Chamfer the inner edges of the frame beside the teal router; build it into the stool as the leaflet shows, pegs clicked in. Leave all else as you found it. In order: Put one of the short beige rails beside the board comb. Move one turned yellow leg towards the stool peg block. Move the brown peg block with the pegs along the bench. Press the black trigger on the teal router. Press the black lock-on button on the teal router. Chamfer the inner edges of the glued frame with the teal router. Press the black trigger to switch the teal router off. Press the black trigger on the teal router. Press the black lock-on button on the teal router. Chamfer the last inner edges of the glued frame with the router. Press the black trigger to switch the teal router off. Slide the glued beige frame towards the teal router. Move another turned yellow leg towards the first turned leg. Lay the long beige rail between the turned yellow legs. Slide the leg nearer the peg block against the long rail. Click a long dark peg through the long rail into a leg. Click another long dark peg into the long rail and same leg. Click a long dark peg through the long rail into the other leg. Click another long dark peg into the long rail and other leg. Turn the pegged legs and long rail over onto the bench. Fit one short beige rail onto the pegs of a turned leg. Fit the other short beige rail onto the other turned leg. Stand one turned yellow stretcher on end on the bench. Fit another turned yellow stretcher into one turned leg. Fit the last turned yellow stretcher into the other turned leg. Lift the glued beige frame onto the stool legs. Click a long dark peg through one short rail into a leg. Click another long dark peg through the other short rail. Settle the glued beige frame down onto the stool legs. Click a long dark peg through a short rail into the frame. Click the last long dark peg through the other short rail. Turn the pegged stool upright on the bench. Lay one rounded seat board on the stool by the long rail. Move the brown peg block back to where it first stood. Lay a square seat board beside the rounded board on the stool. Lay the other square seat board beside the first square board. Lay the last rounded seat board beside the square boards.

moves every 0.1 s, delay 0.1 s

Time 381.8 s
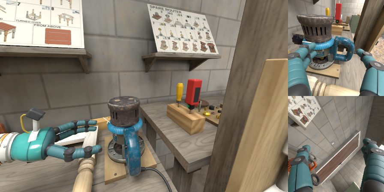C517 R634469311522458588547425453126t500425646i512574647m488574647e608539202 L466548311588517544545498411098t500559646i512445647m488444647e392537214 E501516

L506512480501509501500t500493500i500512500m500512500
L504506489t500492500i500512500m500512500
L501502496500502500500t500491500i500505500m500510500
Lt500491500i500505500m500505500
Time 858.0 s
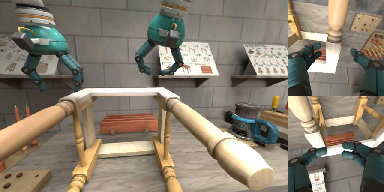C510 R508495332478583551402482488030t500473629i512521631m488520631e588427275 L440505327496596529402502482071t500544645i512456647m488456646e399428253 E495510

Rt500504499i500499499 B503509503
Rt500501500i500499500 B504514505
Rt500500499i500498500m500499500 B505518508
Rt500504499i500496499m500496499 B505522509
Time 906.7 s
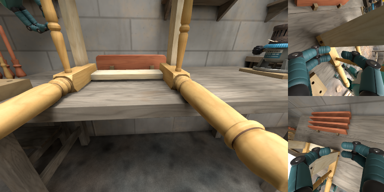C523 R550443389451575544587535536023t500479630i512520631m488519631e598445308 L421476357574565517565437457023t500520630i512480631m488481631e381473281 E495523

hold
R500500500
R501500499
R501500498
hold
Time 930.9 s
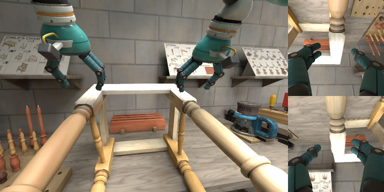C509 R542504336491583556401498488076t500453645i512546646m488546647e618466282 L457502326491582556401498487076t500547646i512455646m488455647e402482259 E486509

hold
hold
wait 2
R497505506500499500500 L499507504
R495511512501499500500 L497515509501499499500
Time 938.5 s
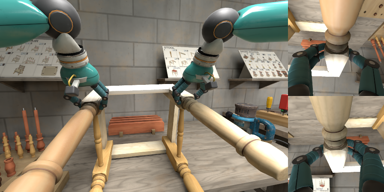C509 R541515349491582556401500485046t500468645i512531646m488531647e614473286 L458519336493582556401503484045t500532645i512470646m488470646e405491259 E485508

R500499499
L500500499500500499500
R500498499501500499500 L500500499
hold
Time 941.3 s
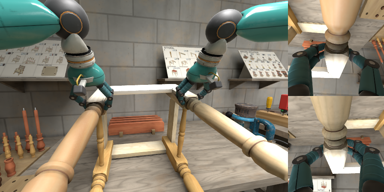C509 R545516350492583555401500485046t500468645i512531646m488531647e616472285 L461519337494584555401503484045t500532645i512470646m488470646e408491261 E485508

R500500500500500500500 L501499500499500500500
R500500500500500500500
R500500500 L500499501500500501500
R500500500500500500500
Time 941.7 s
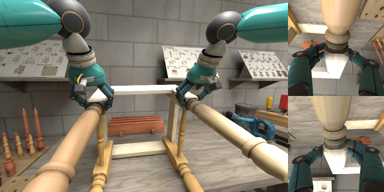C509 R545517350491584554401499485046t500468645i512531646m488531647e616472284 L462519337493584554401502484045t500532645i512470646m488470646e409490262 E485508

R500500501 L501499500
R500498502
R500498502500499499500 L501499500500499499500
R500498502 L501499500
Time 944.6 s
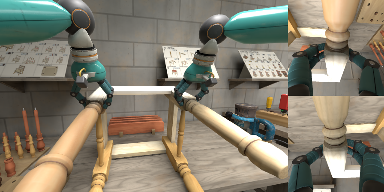C509 R544517352491590543401497485046t500468645i512530646m488530646e612473288 L460518338493590543401500484045t500532645i512470646m488470646e412487264 E485508

R498498501496500498500 L498500502496500499500
R499499501 L499502501497500499500
R499500501497500499500 L500503500497500499500
R499501500497500499500 L500503500497500499500
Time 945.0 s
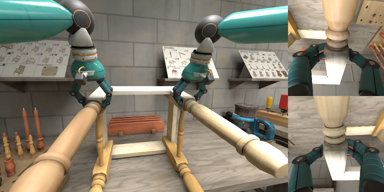C509 R543517352492592539401497486046t500468645i512531646m488530646e610473289 L460518339494592539401500484045t500532645i512470646m488470646e413486265 E485508

R499501501497500499500 L500503501497500499500
R500502502497500499500 L500503501497500500500
L500504501497500500500
R500503501498501499500
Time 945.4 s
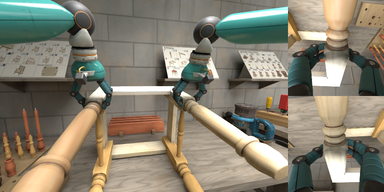C508 R543518352492593536401497486046t500468645i512531646m488530646e609473290 L459518339494593536401500484045t500532645i512470646m488470646e414486266 E485508

L500504501498500499500
hold
R499503502499500499500
hold
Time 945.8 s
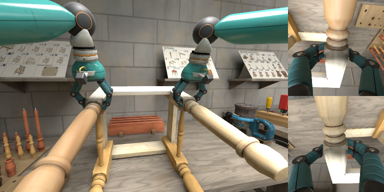C508 R543518352493593535401497486046t500468645i512531646m488531646e609473291 L460519339495594535401500484045t500532645i512470646m488470646e414486266 E485508

hold
R499502502 L500502502
R499501502498500500500 L500502502498500500500
R499500502 L500501501t500469489i500526491m500524494
R499499501498500499500 L500500500498500499500
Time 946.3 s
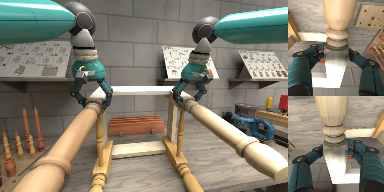C508 R543518352493594534401497486046t500468645i512531646m488531646e608473291 L460518339494594534401500484045t500532645i512470646m488470646e415485266 E485508

R500498501498500499500 L500499500498500499500
R499497501498500499500 L500498501498500500500
R500496500498500499500 L500497500498500500500
R500495499 L500497500
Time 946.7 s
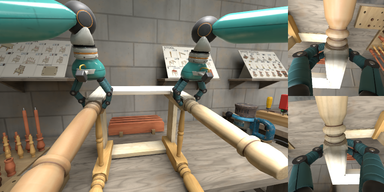C509 R543517352493595532401498486046t500468645i512531646m488531646e608472291 L460518338495594532401500484045t500532645i512470646m488470646e415485266 E485508

R500495499498500499500 L500497499498500499500
R500496499 L500497499
R500498499498500499500 L500498500498500500500
R500498499e499496500 L500499500
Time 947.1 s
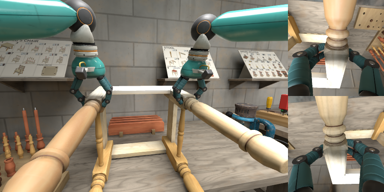C509 R543516352493595530401498486046t500468645i512531646m488531646e607472291 L460517338495595531401500484045t500532645i512470646m488470646e416484267 E485508

Re500496500 L500499499
hold
hold
hold
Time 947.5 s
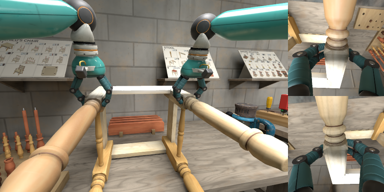C509 R543516351493595529401498486046t500468645i512531646m488531646e607471291 L460516338495595530401500483045t500532645i512470646m488470646e416483267 E485508

hold
hold
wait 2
R499499500 L499500500
R498499500498500500500
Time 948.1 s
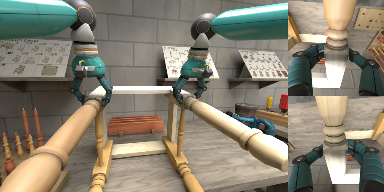C509 R543515351493595529401498486046t500468645i512531646m488531646e607471291 L460516338495595530401500484045t500532645i512470646m488470646e416483267 E485508

R497498500 L498499501498500500500
R497498500498500499500 L497499501
R497498500 L498499500498501499500
L498500500498500499500
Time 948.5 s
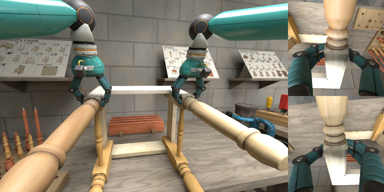C509 R542515352493596527401497486046t500468645i512531646m488531646e606471292 L458516338495596529401500484045t500532645i512470646m488470646e416483267 E485508

R500498499499500499500 L500499499498500500500
R501498498498500499500t500531489i500475492m500476493 L502499498498500500500
R502498498 L502499498498500500500
R501499498498500499500 L502500498
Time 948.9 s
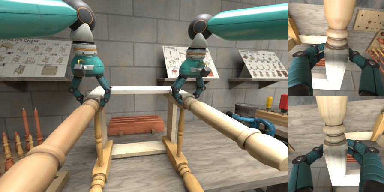C509 R542515351494596526401497486046t500468645i512530646m488531646e605471292 L459516338496596527401500484045t500532645i512470646m488470646e416483267 E485508

R502499499 L502499499498500500500
R502499501498500499500 L502499501
R502498502 L502499502498500500500
R502499502498500499500 L502500502
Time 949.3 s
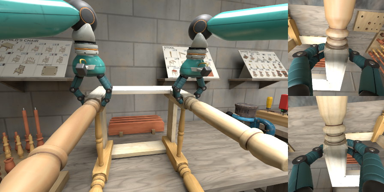C509 R543515352494597524401497486046t500468645i512530646m488530646e605471293 L459516338496597525401500484045t500532645i512470646m488470646e418482268 E485508

L501500501498500499500
R499498500498501499500
R498498499 L498499499498501500500
R498498498498500499500 L497499499
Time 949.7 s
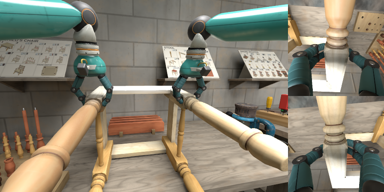C509 R543515352494597522401497486046t500468645i512530646m488530646e604471293 L460516338496597523401500484045t500532645i512470646m488470646e419482268 E485508

R498499498 L498500499498500500500
L499500499
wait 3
R499498500 L499499500499500500500
R499498501498500499500
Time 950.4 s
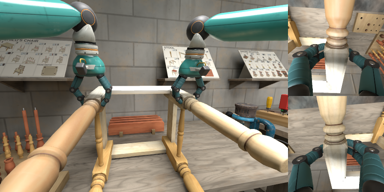C509 R543516351495598521401497486046t500468645i512530646m488530646e603471293 L459516338496598522401500484045t500532645i512470646m488470646e419482268 E485508

L500499501498500500500
R500498501 L500499502
R500498502 L500499502
R500499502498500499500 L500499502499500500500
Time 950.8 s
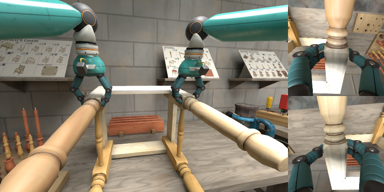C509 R542515352495598520401498486046t500468645i512530646m488530646e602471294 L459516339496598520401500484045t500532645i512470646m488470646e420481269 E485508

R499499502 L499500502498500500500
R499498502 L499500502
R500498502 L500499502
R500498502499500499500 L500499502499500499500
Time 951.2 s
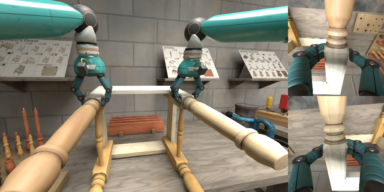C509 R542516353495598518401498486046t500468645i512530646m488530646e601471295 L458516339496598519401500484045t500532645i512470646m488470646e421481269 E485508

hold
L499500501498500500500
R500498501499500500500
R500498501
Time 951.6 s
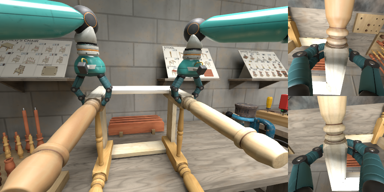C509 R542516353495598518401498486046t500468645i512530646m488530646e601471295 L458516340497598518401500484045t500532645i512470646m488470646e422480269 E485508

hold
hold
R500498500499500499500
R500498499
R500498499498501499500 L500500499498501500500
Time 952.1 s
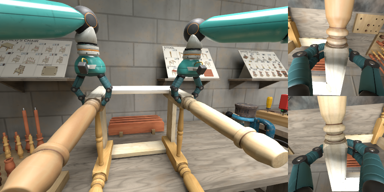C509 R542515354495598517401497486046t500468645i512530646m488530646e600471295 L458516340497598518401500484045t500532645i512470646m488470646e422480269 E485508

R500498498
R500498498498500499500 L500500499498500499500
R500498498 L500500499498500499500
R500497498498501499500 L500500499
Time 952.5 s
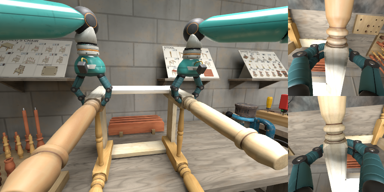C509 R542515353495599515401497486046t500468645i512530646m488530646e600471295 L458516340498599516401500484045t500532645i512470646m488470646e422480270 E485508

R500497498498501498500 L501499499498501500500
R500498498
R501498498498500499500 L500500499498500499500i500527490
R501498498 L501500499498500499500
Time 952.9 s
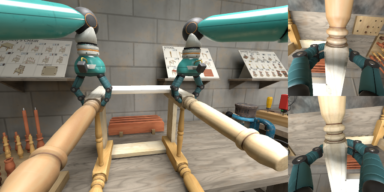C509 R542515352497599513401498487046t500468645i512530646m488530646e599471296 L459516339498599514401500485045t500532645i512470646m488470646e423480270 E485508

hold
R500499499499501499500
hold
hold
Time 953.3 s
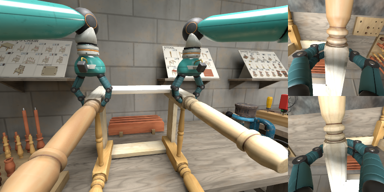C509 R542515352497599512401498488046t500468645i512530646m488530646e599471296 L459517339499599513401501485045t500532645i512470646m488470646e423480270 E485508

hold
L500499499
hold
R500499500
R500500500499500500500 L500499500499500501500
R500500500
R500500501500500500500 L500499499
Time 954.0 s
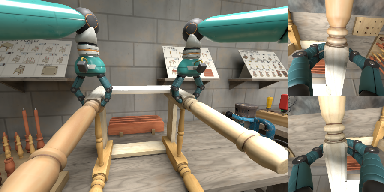C509 R542516352496599512401498487046t500468645i512530646m488530646e599471296 L459517339498599513401500485045t500532645i512470646m488470646e423480270 E485508

hold
R500500500 L500500499
hold
R500500500 L500501499499500500500
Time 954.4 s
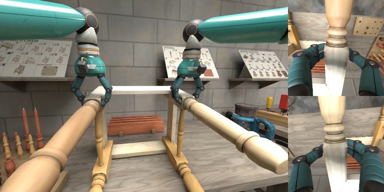C509 R542516352496599512401497487046t500468645i512530646m488530646e599471296 L459517339498599513401500484045t500532645i512470646m488470646e423480270 E485508

R500500500 L500501499
R500501499499500499500 L500501499
L500501500
R500500499 L500501500
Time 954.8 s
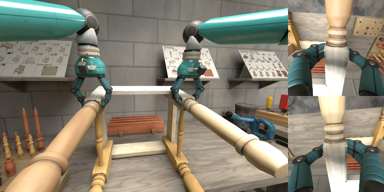C509 R542517352496599512401497487046t500468645i512530646m488530646e599472296 L459517339498599513401500484045t500532645i512470646m488470646e423480270 E485508

R500501500 L500501499
Ri500475491m500477494 L500501499
hold
hold
hold
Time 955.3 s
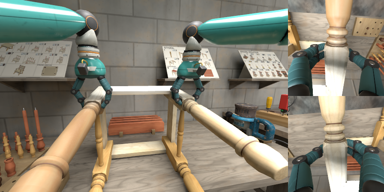C509 R542517352496599512401498487046t500468645i512530646m488530646e599472296 L459518339498599513401500484045t500532645i512470646m488470646e423481270 E485508

R500502500500500501500t500517496i500487497m500488498 L500501501t500484496i500514496m500512498
Rt500501500i500500501m500499500 Lt500501500i500501500m500501500
R500501501t500498500i500501500m500501500 Lt500501500i500498500m500499500
Rt500497500i500502500m500502500 Lt500502500i500497500m500497500
Rt500497500i500503499m500503500 Lt500502500i500496500m500496500
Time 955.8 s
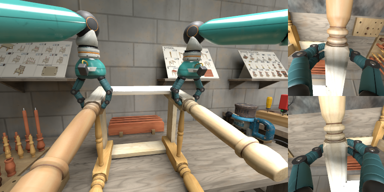C508 R542517352495599512401497487049t500466645i512532647m488532646e600472296 L459518339498599513401500484049t500535645i512468646m488469646e423481270 E485508

Rt500493500i500509499m500508500 Lt500507500i500492500m500492500
Rt500492500i500509500m500509500 Lt500508500i500492500m500491500
Rt500494500 Lt500506500
hold
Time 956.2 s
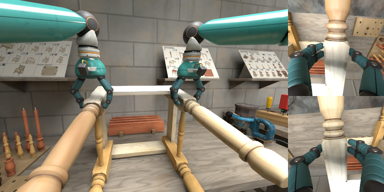C509 R542518352495599512401497487062t500459645i512539646m488538646e600472296 L459518339498599512401500484062t500540645i512461646m488462646e423481270 E485508

Li500498500
hold
R500499500 L500499499
Lm500500501
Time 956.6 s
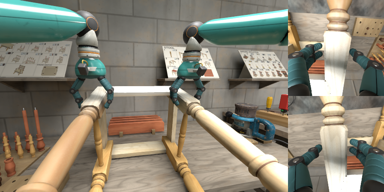C509 R542518352495599512401497487068t500457645i512542647m488542646e599472296 L459518339498599512401500484067t500543645i512458646m488458646e423481270 E485508

R500499500 L500499500
hold
hold
R500495500 L500496500
R500488500 L500488500
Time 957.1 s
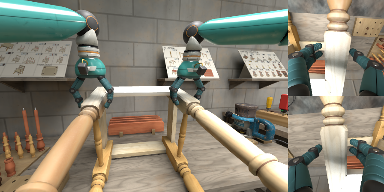C509 R542517352495599512401497487068t500457645i512542647m488542646e599472296 L459518339498599512401500484068t500543645i512458646m488458647e423480270 E485508

R500481500 L499481500
R500478500 L500477500
R500479500 L500479500
R500482500 L500482500e502484500
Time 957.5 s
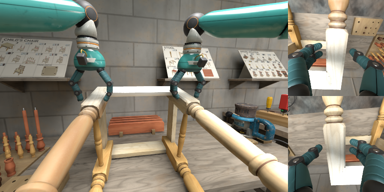C509 R542510352495599512401497487068t500457645i512542647m488542646e599469296 L459511339498599512401500484068t500543645i512458646m488458647e424476271 E485508

R500489500 L500489500e500487500
hold
hold
R500499500
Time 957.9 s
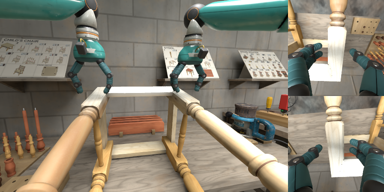C509 R542505352495599512401497486068t500457645i512542647m488542646e598467296 L459506339498599512401500484068t500543645i512458646m488458647e424472271 E485508

hold
hold
R499498505504500500500t500504500i500496500m500496500 L499498505504500501500t500496500i500504500m500504500
R498496512509500501500t500505500i500495500m500495500 L498495511509500502500t500495500i500505500m500505500
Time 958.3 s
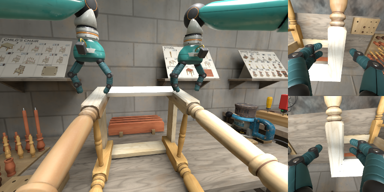C509 R542505352495599512401497487068t500457645i512542647m488542646e598466296 L459506339498599512401500484068t500543645i512458646m488458647e424472271 E485508

R498493516514500501500t500505500i500495500m500495500 L497493516514500502500t500495500i500505500m500505500
R498492519517500501500t500505500i500495500m500495500e509496495 L496492519517500502500t500495500i500505500m500505500
R497491521518499502500t500505500i500495500m500495500 L496491521517501503500t500495500i500505500m500505500
R497491521517500502500t500505500i500495500m500495500 L496492521517501503500t500495500i500505500m500505500
